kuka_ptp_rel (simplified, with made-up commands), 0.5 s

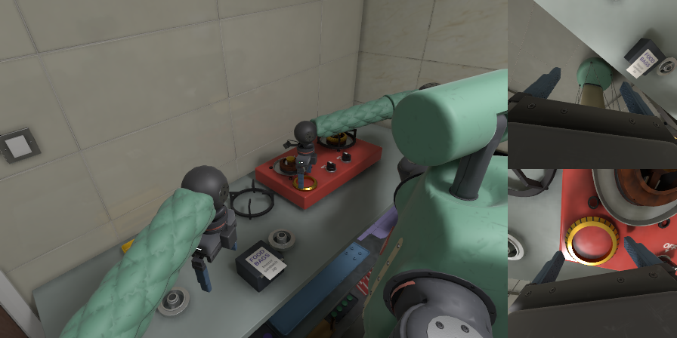R joints 68 96 -76 132 86 -83 37, 479 -516 120, -1 0 -100, 1 -100 0, 110. L joints 99 51 -78 138 108 -98 89, 486 145 319, 0 0 -100, 0 -100 0, 110. Torso joints 634. Base. Camera 193 521 863, 38 -75 -54, -91 -40 -7

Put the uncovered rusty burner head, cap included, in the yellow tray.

R: PTP_REL {A1 2.14, A2 -1.79, A3 5.27, A4 -8.56, A5 4.52, A6 -6.15, A7 -7.02}
L: PTP_REL {A1 -0.01, A2 -0.08, A3 -0.03, A4 -0.09, A5 -0.02, A6 -0.02, A7 -0.01}
